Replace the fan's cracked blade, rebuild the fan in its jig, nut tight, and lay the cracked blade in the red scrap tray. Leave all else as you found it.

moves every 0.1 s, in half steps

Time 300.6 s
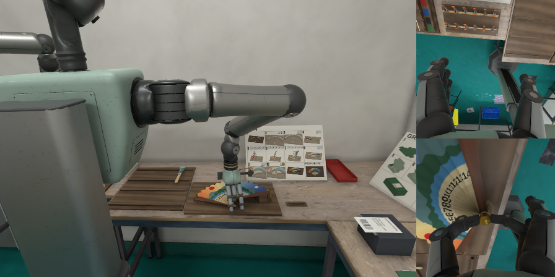C520 R517647461500600495503495400014t500482629i523578645m500514630r477585642e558534418 L335554498500600499599500489126t500576645i523426647m500426647r477426647e291478439

R499500499500618500500e501500493
R499500499500616500500
R499498499500618500500
R499500499501620499500
R500500500501616499500
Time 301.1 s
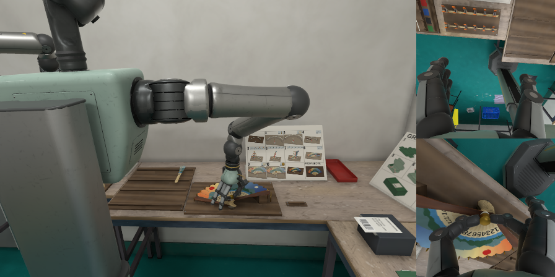C520 R516647461496600497412495453014t500482629i523578645m500514630r477585642e559535414 L335554498500600499599500489126t500576645i523426647m500426647r477426647e291478439

R500498500500616500500
R500500500501616501500e501498490
R500500500501618501500
R500498500500618500500
R501500499500618500500
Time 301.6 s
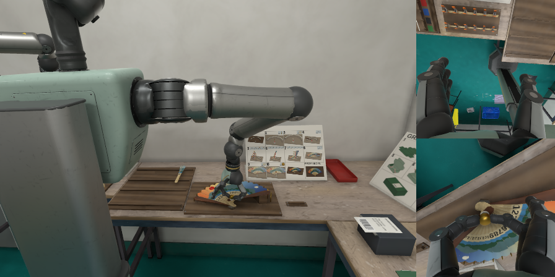C520 R516647462496600503418495557014t500482629i523578645m500514630r477585642e559535411 L335554498500600500599500489126t500576645i523426647m500426647r477426647e291478439

R500500497500616500500
R500498497500618500500e499502504
R501498499500618500500
R501500499500610500500
R499500499501570499500
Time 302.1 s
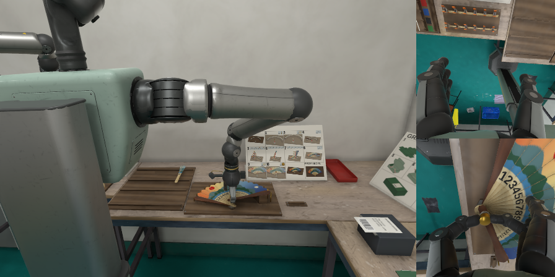C520 R517647462500600505500495600014t500482629i523578645m500514630r477585642e559536411 L335554498500600500599500489126t500576645i523426647m500426647r477426647e291478439

R499498499501526499500
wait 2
Rt500503499m500495498
Rt500501499m500498499
Rt500499500m500501500
hold
Rt500499500m500501500
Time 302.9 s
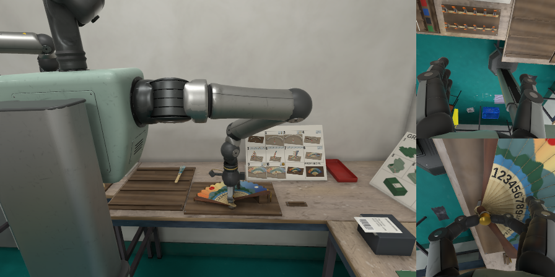C520 R517647462501600505521495598017t500481629i523578645m500515631r477585642e559536411 L335554498500600500599500489126t500576645i523426647m500426647r477426647e291478439

Rt500499500
Rt500497500i500502499m500503500r500501499
hold
Ri500503499r500502499
Rt500501500i500513493r500509494
R500500497500492500500t500501500i500516491r500511492
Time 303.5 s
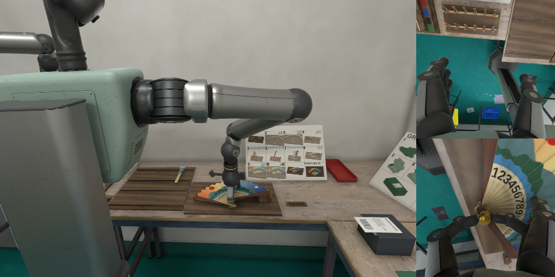C520 R517647462501600505520495598022t500479629i523586641m500518631r477590639e559536411 L335554498500600499599500489126t500576645i523426647m500426647r477426647e291478439

R499500499500452500500i500516490r500508494
R499498499500410500500i500512492r500509493e501492499
R499498499500390500500i500507494r500507494
R500498497500386500500i500504496
R499500496499386501500i500503497
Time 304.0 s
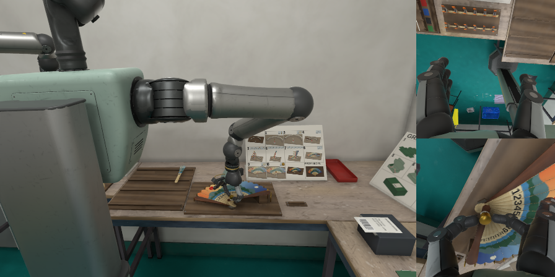C520 R517647462497600504438495578021t500479629i523598633m500518631r477599632e559535410 L335554498500600500599500489126t500576645i523426647m500426647r477426647e291478439

R497500497500386500500i500504496r500504496
R497498497500388500500i500504496r500504496
R500498497500388500500e497494517
R500498497500386500500
R500498500500386500500
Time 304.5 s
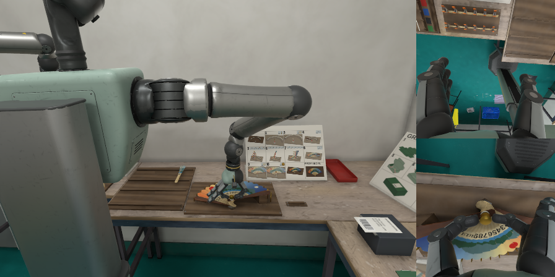C520 R517647461495600499402494484021t500479629i523598633m500518631r477599632e559534412 L335554498500600500599500489126t500576645i523426647m500426647r477426647e291478439

R499500496499384499500i500504496
R499498496500386500500
R500498497500384500500
R501498499501386499500e494496523
R501498499501386499500i500504496
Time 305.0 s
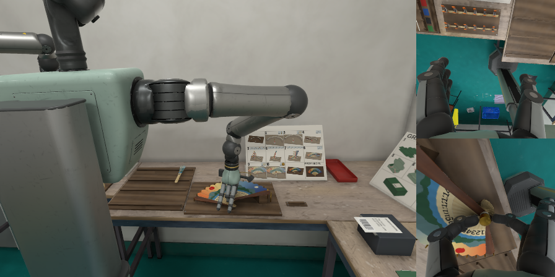C520 R517647461498600495458495409021t500479629i523598633m500518631r477599632e558535417 L335554498500600500599500489126t500576645i523426647m500426647r477426647e291478439

R500498500500388500500
R500500497500386500500
R500500497500384500500
R500498497500386500500i500504496e496494513
R499498499500386500500
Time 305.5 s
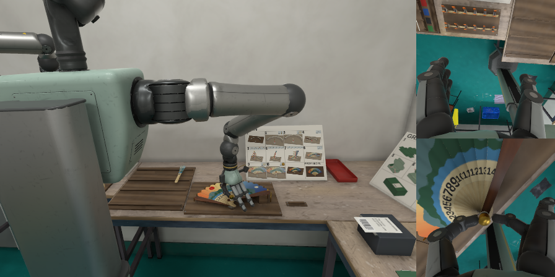C520 R517647461503600496568495426021t500479629i523598634m500518631r477599632e558534419 L335554498500600500599500489126t500576645i523426647m500426647r477426647e291478439

R500498500500388500500
R501500499500392500500
R501498499500432500500i500504496
R500498497500476500500
R499498499
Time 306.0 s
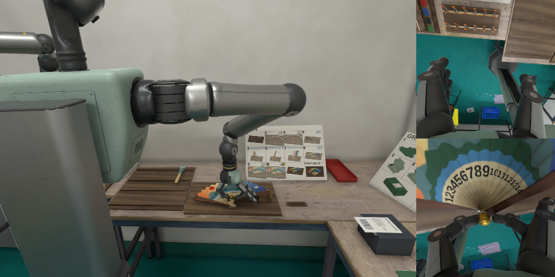C520 R517647461505600499598495480021t500479629i523597634m500518631r477599632e558534419 L335554498500600500599500489126t500576645i523426647m500426647r477426647e291478439

hold
Rt500502500i500505495m500498500r500504497
Rt500505500m500495500
Rm500495500
Rt500504500m500495500
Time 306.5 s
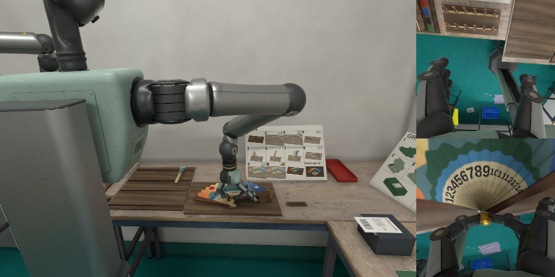C520 R517647462505600499598495479015t500482629i523597634m500515631r477602630e558534419 L335554498500600499599500489126t500576645i523426647m500426647r477426647e291478439

Rt500500499m500497498
Rt500502498i500503498m500493496r500497502
Rt500505496i500499501m500490493r500494505
Ri500496503m500491494r500494505
R499498499501504499500t500507497i500493505m500490495r500494505
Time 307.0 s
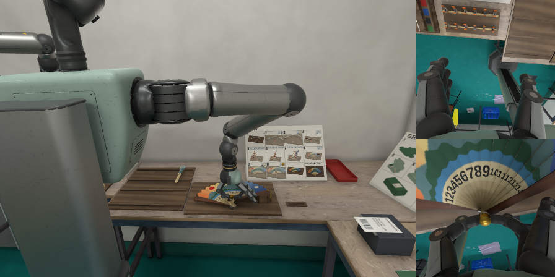C520 R517647462505600499598495479014t500483628i523596635m500514630r477597634e558534419 L335554498500600499599500489126t500576645i523426647m500426647r477426647e291478439

R499498499501524499500i500493505r500494505
R500498497500548500500i500493504r500493505
R500498497500576500500t500506497i500493504r500493504e497500508
R500498497500598500500i500493504
R499498499500606500500i500493504r500494503
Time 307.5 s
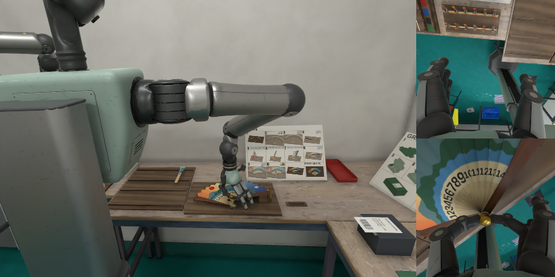C520 R517647461503600496566495425013t500483629i523585642m500514630r477587640e558534420 L335554498500600500599500489126t500576645i523426647m500426647r477426647e291478439

R497498497500608500500i500494503r500493504
R497498497500608500500e501498499
R499498499500610500500i500497501r500494503
R499498499501610499500i500497501
R499498499501608499500
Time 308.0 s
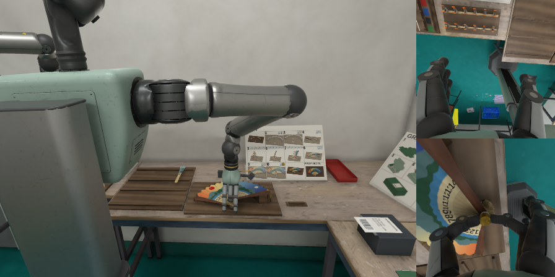C520 R517647461499600495480495402013t500483629i523579645m500514630r477579644e558535418 L335554498500600499599500489126t500576645i523426647m500426647r477426647e291478439

R499498499500608500500
R499498499501610501500
R499498499501610501500e501496490
R499498499500612500500
R500498500500608500500
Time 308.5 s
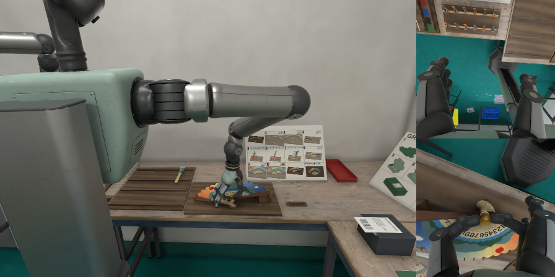C520 R516647461495600499403495477013t500483629i523578645m500514630r477579645e559534414 L335554498500600499599500489126t500576645i523426647m500426647r477426647e291478439

R500498500500610500500
R500498500500608500500
R500498500500608500500
R501498499500608500500
R500498497500610500500
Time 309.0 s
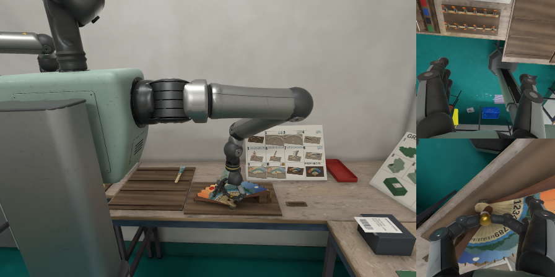C520 R517647462496600503429495570013t500483629i523578645m500514630r477579645e559535410 L335554498500600500599500489126t500576645i523426647m500426647r477426647e291478439

R500498497501608499500e499498504
R500498500501610499500
R500498500500612500500
R500498497501602501500
R500498497500564500500
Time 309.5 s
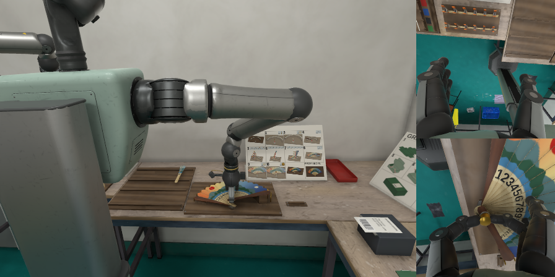C520 R517647462501600505517495598013t500483629i523578645m500514630r477579645e559536411 L335554498500600499599500489126t500576645i523426647m500426647r477426647e291478439

R500498497500524500500
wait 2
Rt500505498m500493497r500499500
Rt500502499m500497499
Rt500499500m500500501r500501500
Rm500501500r500501500
Rt500499500
Rt500499500m500501499
Rt500497500m500502499
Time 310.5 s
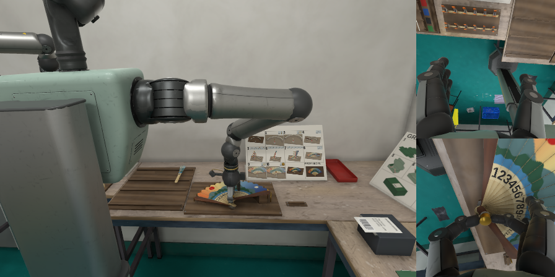C520 R517647462501600505522495597017t500481629i523578645m500516631r477579645e559536411 L335554498500600500599500489126t500576645i523426647m500426647r477426647e291478439

hold
hold
Rt500499500i500511494m500501500r500511494
R499498499500492500500t500501500i500517491r500514492
R499498499500452500500t500501500r500517489
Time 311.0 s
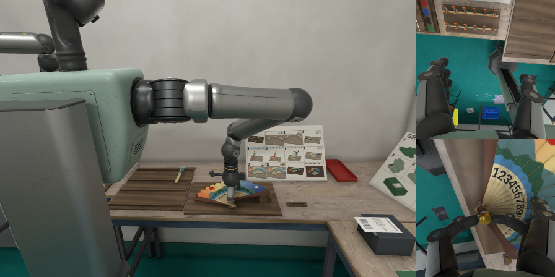C520 R517647462501600505519495598021t500479629i523587640m500518630r477587641e559536411 L335554498500600499599500489126t500576645i523426647m500426647r477426647e291478439

R499498499500408500500i500512491r500513491
R500498497500390500500i500509493r500510492
R500498497500386500500i500507494e501492501
R499500499500384500500
R497498500500384500500i500501499
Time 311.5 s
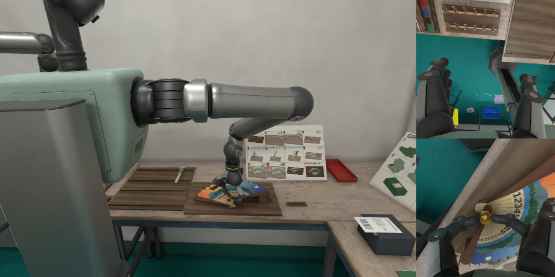C520 R517647462496600504430495572020t500480629i523600631m500518630r477599633e559535410 L335554498500600500599500489126t500576645i523426647m500426647r477426647e291478439

R497498497500384500500r500503498
R500498497500384500500
R500500497500386500500i500504497r500504496e498496516
R500498497500384500500
R499498499500384500500i500502498
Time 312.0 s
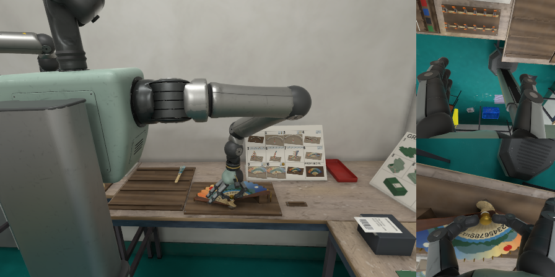C520 R517647461495600499402494482020t500480629i523601630m500518630r477601630e559535413 L335554498500600500599500489126t500576645i523426647m500426647r477426647e291478439

R499500496500386500500
R500498497500386500500e496496521
R501498499501384499500
R501498499501384499500
R500498497500384500500
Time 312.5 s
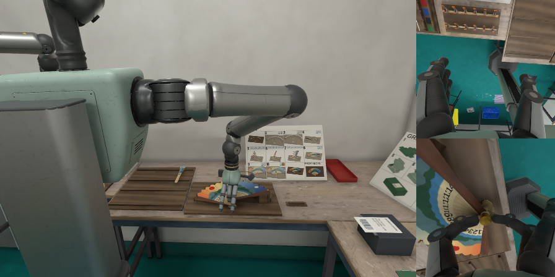C520 R517647461499600495480495402020t500480629i523603629m500518630r477603629e558534417 L335554498500600499599500489126t500576645i523426647m500426647r477426647e291478439

R499498499500386500500
R500498500500386500500e496496516
R500500497500386500500
R500498497500384500500
R500498497500386500500e499494504
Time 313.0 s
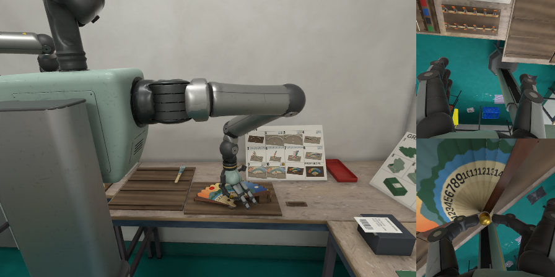C520 R517647461504600497577495436020t500480629i523603629m500518630r477603629e558534419 L335554498500600499599500489126t500576645i523426647m500426647r477426647e291478439

R501500499500394500500
R500498500501434499500
R500498497500476500500
R499498499500496500500
hold
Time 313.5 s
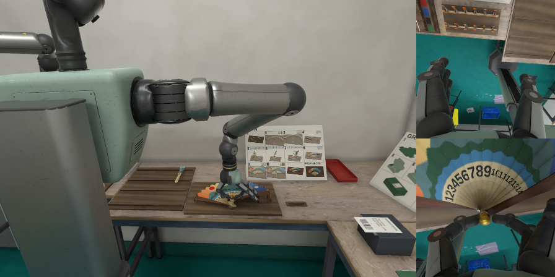C520 R517647461505600499598495483020t500480629i523603629m500518630r477603629e558533419 L335554498500600500599500489126t500576645i523426647m500426647r477426647e291478439

hold
Rt500502500m500499500
Rt500505500m500496500
hold
Rt500499500m500496500
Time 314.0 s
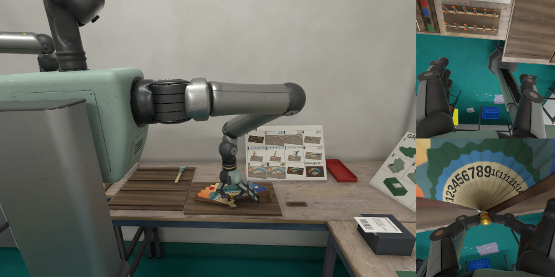C520 R517647462505600499598495482016t500483629i523603629m500516631r477603629e558533419 L335554498500600499599500489126t500576645i523426647m500426647r477426647e291478439

Rt500500499i500499501m500497498r500499501
Rt500503498i500495505m500494496r500496504
R500500497500504500500t500506497i500494505m500492495r500494505
R500498497500524500500t500506497i500494505r500494505
R499498499500548500500t500506497i500494505m500492496r500494505
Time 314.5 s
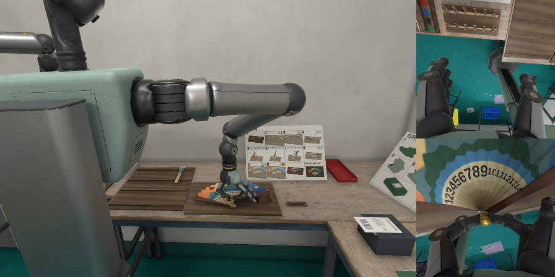C520 R517647461505600499597495475014t500483628i523597634m500514629r477597633e558533419 L335554498500600499599500489126t500576645i523426647m500426647r477426647e291478439

R499498499500576500500i500494505r500494505
R500498497500598500500t500506498i500493505r500493505
R500498497501610499500r500494504e497502506
R500498497501610499500
R499498499500612500500i500497502r500495503
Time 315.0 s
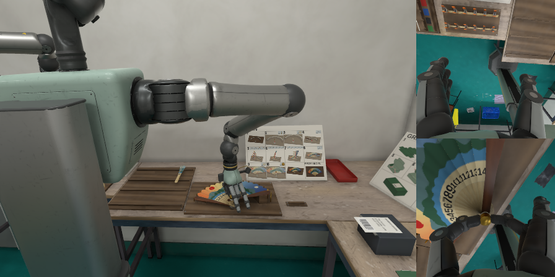C520 R517647461502600495533495406014t500483628i523589640m500515629r477589640e558534419 L335554498500600499599500489126t500576645i523426647m500426647r477426647e291478439

R497498497500610500500i500496502m500491496r500495503
R497498497500610500500
R499498499500610500500e503498492
R499498499500612500500i500496502r500498501
R499498499501610499500
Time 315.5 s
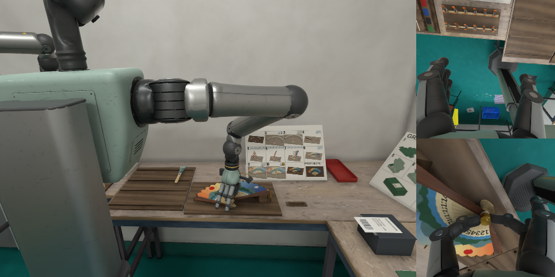C520 R517647461497600496436494424014t500483628i523584643m500515630r477584643e558535416 L335554498500600500599500489126t500576645i523426647m500426647r477426647e291478439

R499498499501610499500i500496502r500498501
R499498499501608501500
R499498499501610501500i500497501r500498501
R500498500500612500500e501498493
R500498500500612500500i500497501
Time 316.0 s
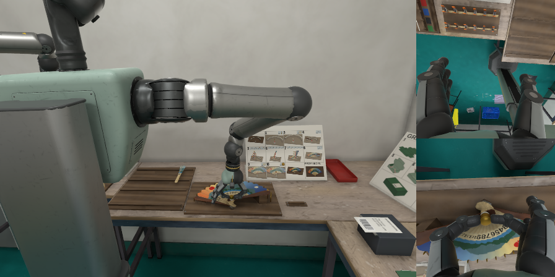C520 R516647462495600501401495515014t500483628i523579645m500515630r477582644e559535412 L335554498500600500599500489126t500576645i523426647m500426647r477426647e291478439

R499498501500612500500
R500498500500612500500
R501498499500610500500
R501498499500610500500
R500498497501610499500e500498506
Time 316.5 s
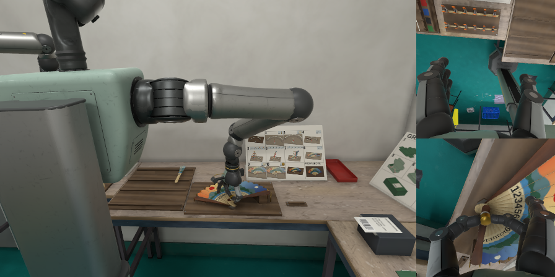C520 R517647462498600504463495593014t500483628i523578645m500515630r477582644e559536410 L335554498500600499599500489126t500576645i523426647m500426647r477426647e291478439

R500498497501610499500
R500498500501602501500
R500498500501564501500
hold
hold
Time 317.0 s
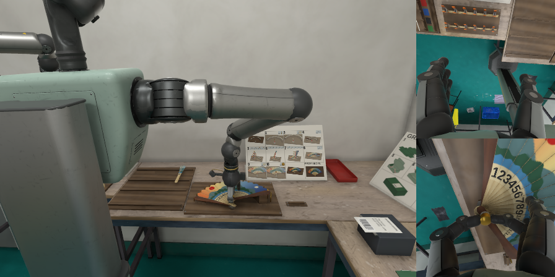C520 R517647462501600505521495598014t500483628i523578645m500515630r477582644e559536411 L335554498500600500599500489126t500576645i523426647m500426647r477426647e291478439

R500498497500500500500
hold
Rt500504498m500493497r500499500
R499498499t500501499m500498499
Rt500499500m500501500r500501500
Rr500501500
Rt500499500
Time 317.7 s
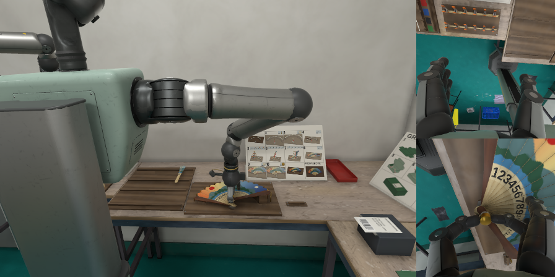C520 R517647462501600505522495598017t500482629i523578645m500516630r477582644e559536411 L335554498500600500599500489126t500576645i523426647m500426647r477426647e291478439

Rt500499500m500501500
Rt500498500
hold
R500498497500492500500
R499498499500452500500
R499498499500408500500i500502499r500501499
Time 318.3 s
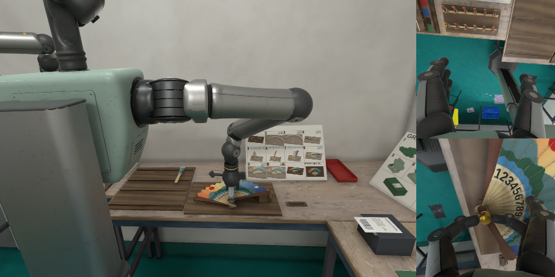C520 R517647462500600505506495600019t500480628i523578645m500517630r477582644e559536411 L335554498500600499599500489126t500576645i523426647m500426647r477426647e291478439

R500500497500390500500i500508496m500501500r500507496
R499500496500384500500e499492507
R497498497500384500500i500507496r500506496
R497496500500382500500i500506496r500505497
R499500496500384500500i500510494r500509494
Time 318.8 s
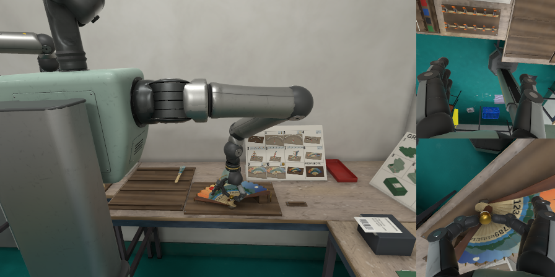C520 R516647462495600502416495554020t500480628i523587640m500518631r477589639e559535411 L335554498500600500599500489126t500576645i523426647m500426647r477426647e291478439

R499498499500382500500i500510494r500510492
R500498497501386499500i500509494
R500498497500386500500i500508494r500504497
R500500497500384500500i500506495r500508493e496498521
R499498499500384500500r500507494
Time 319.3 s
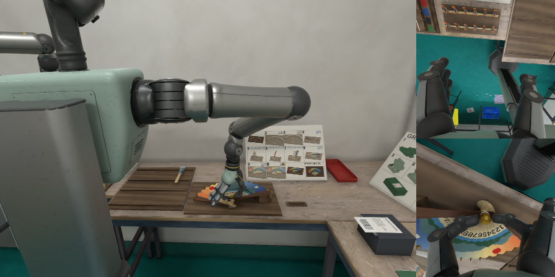C520 R516647461495600497413494451021t500480628i523601631m500518631r477598633e559535414 L335554498500600500599500489126t500576645i523426647m500426647r477426647e291478439

R500498497500384500500i500501499r500504496
R500498497500386500500i500503497r500502498
R501498499501384499500r500502498e494498520
R501498499501382499500r500503498
R500498497500382500500r500504496
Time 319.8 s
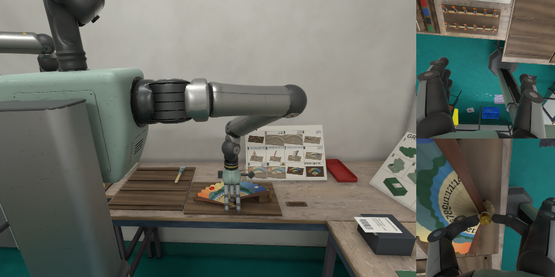C520 R517647461500600495492495400021t500480629i523600631m500518631r477600631e558534418 L335554498500600500599500489126t500576645i523426647m500426647r477426647e291478439

R499500499500384500500r500502498e497494514
R499500499500386500500
R500498500500386500500
R501498499500384500500
R501498499500394500500
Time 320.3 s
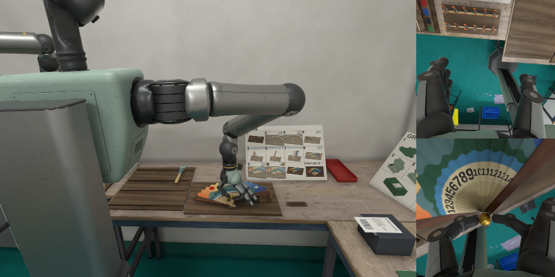C520 R517647462504600498590495456021t500480629i523600631m500518631r477603629e558534419 L335554498500600499599500489126t500576645i523426647m500426647r477426647e291478439

R500498497500432500500
R500498497500476500500
hold
hold
Rt500502500i500502498m500498500
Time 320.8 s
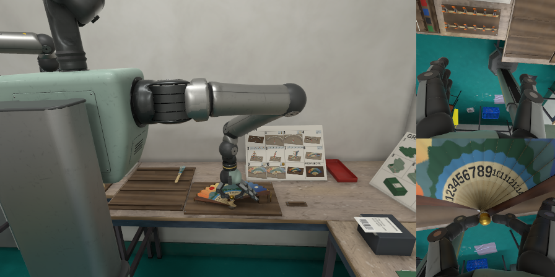C520 R517647461505600499599495485021t500480629i523600631m500518631r477603629e558534419 L335554498500600499599500489126t500576645i523426647m500426647r477426647e291478439

Rt500505500m500495500
hold
R499500499t500499500m500498500
Rt500501499i500502498m500496498r500499501
Rt500503498i500499500m500493496r500494505
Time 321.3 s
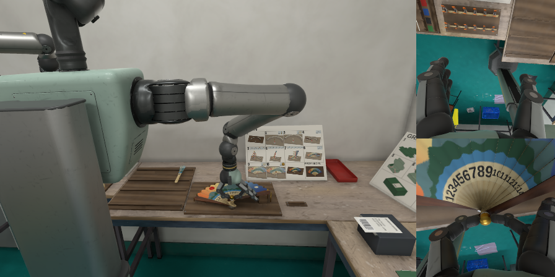C520 R517647462505600499599495485016t500482629i523599632m500515631r477603629e558534419 L335554498500600500599500489126t500576645i523426647m500426647r477426647e291478439

R500498497501504499500t500506497i500496503m500490494
R500498497501522499500i500495504m500491495r500494505
R500498497500548500500t500507497i500496503r500494505e497494511
R499498499500578500500i500497502m500491496r500494505
R499498499500598500500r500493505
